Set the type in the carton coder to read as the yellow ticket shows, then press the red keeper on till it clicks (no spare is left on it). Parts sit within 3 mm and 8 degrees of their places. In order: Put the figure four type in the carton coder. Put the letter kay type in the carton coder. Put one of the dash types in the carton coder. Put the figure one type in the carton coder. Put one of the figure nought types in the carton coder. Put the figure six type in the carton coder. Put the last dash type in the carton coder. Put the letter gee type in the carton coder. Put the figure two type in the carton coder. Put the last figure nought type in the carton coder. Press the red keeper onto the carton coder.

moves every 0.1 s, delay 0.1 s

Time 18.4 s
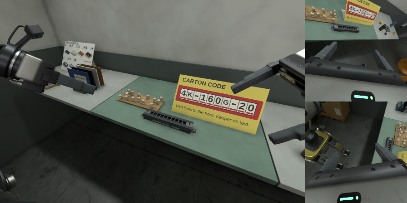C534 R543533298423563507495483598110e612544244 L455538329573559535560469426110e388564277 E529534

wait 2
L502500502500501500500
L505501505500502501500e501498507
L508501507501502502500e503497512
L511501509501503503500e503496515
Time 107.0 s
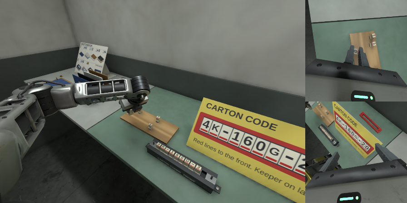C534 R611539285477579557593500538110e623536194 L475592370477582553591500541014e418544322 E529534

L543500459499544500500
L543502458499544500500
L544502458500545500500
L544501459500545500500
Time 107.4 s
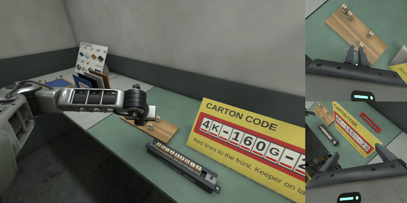C534 R611539285477579557593500538110e623536194 L494592351514582556597500474014e414544320 E529534

L544501459499545500500
L544501458499545500500e503498503
L544500458499545499500e510496506
L544500458499545499500
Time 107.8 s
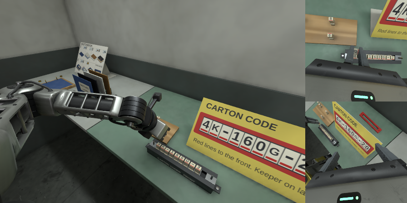C534 R611539285477579557593500538110e623536194 L510592335543582538565501424014e415543320 E529534

L544501459500545500500
L543501460500544500500
L542502461499544500500
L539503463499545499500
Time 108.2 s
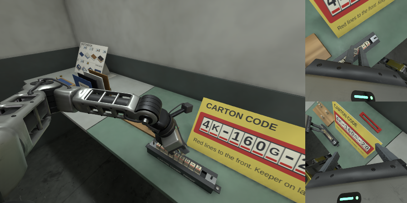C534 R611539285477579557593500538110e623536194 L529592317557582502503500400014e425543325 E529534

L534504468500543499500
L523507478500535499500
L512511488500525499500
L504514496500513500500
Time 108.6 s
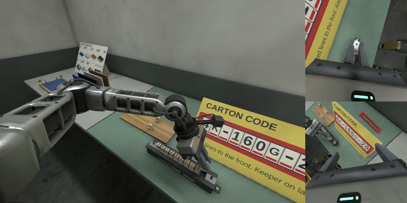C534 R611539285477579557593500538110e623536194 L542595305548582468445500417014e444547329 E529534

L501514499e504502500
L500510500e501500500
L500505501
hold
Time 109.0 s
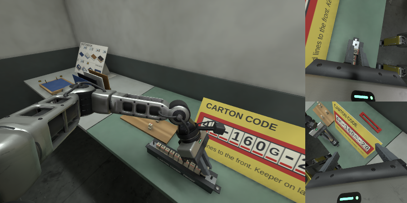C534 R611539285477579557593500538110e623536194 L543600305546582466442500419014e445548329 E529534

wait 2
L500501500
L501502500
L501504500
L500505500
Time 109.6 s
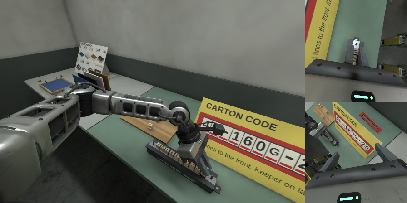C534 R611539285477579557593500538110e623536193 L543601305546582467442500419014e446549329 E529534

L500506500
L500506500
L500505500
L500505500
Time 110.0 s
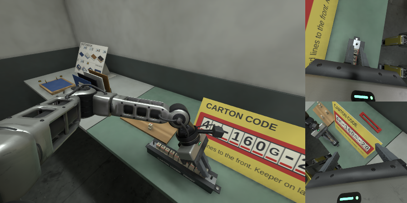C534 R611539285477579557593500538110e623536193 L543603305546582466442500419014e446550329 E529534

L500505500
L500504500
hold
hold
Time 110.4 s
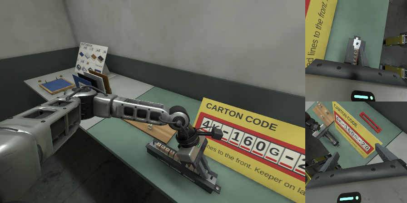C534 R611539285477579557593500538110e623536193 L543605305546582467442500419014e446551329 E529534

L500500500500501500516
hold
L500500501500500500500
hold
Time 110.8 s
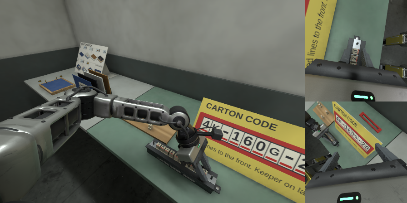C534 R611539285477579557593500538110e623536193 L543605305546582466441500419030e446551329 E529534

L500500500
L500495500
L500488500
L497478503500496500500
L493470508500490499500
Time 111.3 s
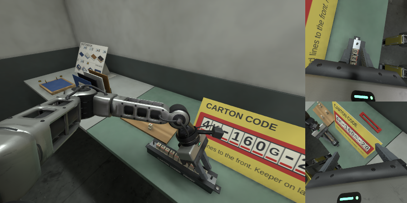C534 R611539285477579557593500538110e623536193 L543603305546582466441500419030e446550329 E529534

L484471520500482499500
L475478533499474498500
L469482541499470498500
L466485543499469498500
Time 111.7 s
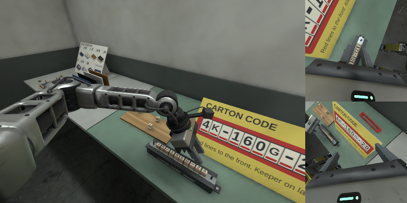C534 R611539285477579557593500538110e623536193 L536591314555581480465500406030e433543328 E529534

L471488538499472498500
L476491530500477499500
L483493521500482499500
L490496513500487499500
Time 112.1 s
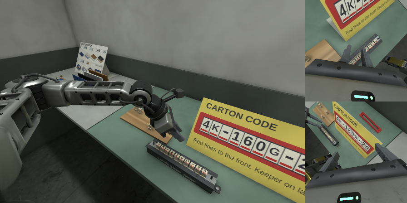C534 R611539285477579557593500538110e623536193 L523585330561579504507500400030e417540323 E529534

L496499507500493500500
L499500503500497500500
L500500501500498500500
hold
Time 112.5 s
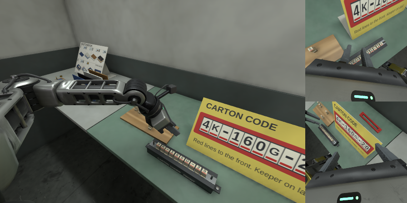C534 R611539285477579557593500538110e623536193 L520584334561579512520499402030e415539321 E529534

L500500499
hold
hold
R500497500e500496499 L500497500e500493500
R500490500e500489499 L500490500e500486500
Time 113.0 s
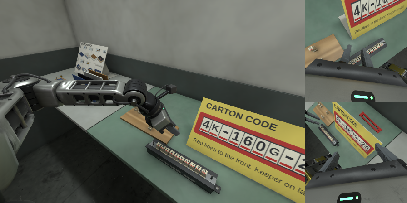C534 R611539285477579557593500538110e623536193 L520584334560579513521500402030e415539321 E529534

R500482500e500481500 L500482500e500480500
R500476500e500476500 L500477500e500476500
R500474500e500475501 L500474500e500475500
R500475500e500477501 L500475500e500477500
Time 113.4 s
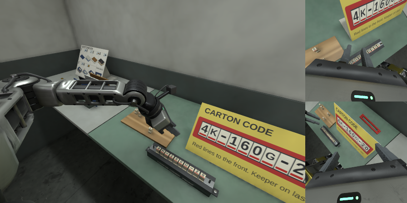C534 R611539285477579557593500538110e623536194 L520584334560579513521500402030e415539321 E529534

R500480500e500478499 L500479500e500478500
R500487500e500484498 L500487500e500485500
hold
L500500500
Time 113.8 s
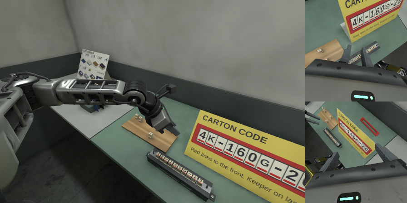C534 R611539285477579557593500538110e623535193 L520584334560579513521500402030e415538321 E529534

hold
hold
hold
B499500501
B499500507
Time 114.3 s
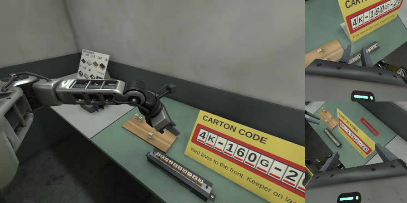C534 R611539285477579557593500538110e623535193 L520584334560579512521500402030e415538321 E529534

B498500517
B496500528
L499500500 B494500538
R499500500 B493500547
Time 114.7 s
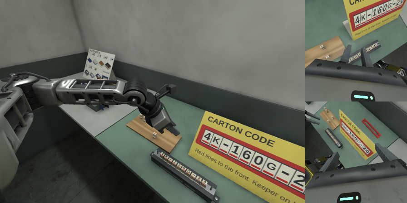C534 R611539285477579557593500538110e623535195 L520584334560579512521500402030e413538319 E529534

L499500500 B493499555
R500500501 B492499562
R500500501 B491499568
B490500572
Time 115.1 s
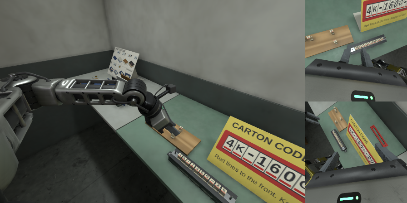C534 R611539285477579557593500538110e623535193 L520584334560579512521500402030e414538321 E529534

L499500500 B489500575
B489499577
B490499578
B490499577
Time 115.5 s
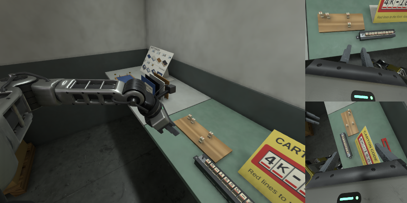C534 R611539286477579557593500538110e623535194 L519584334560579512521500402030e414538321 E529534

B490499574
B490499569
B491500564
B492500557
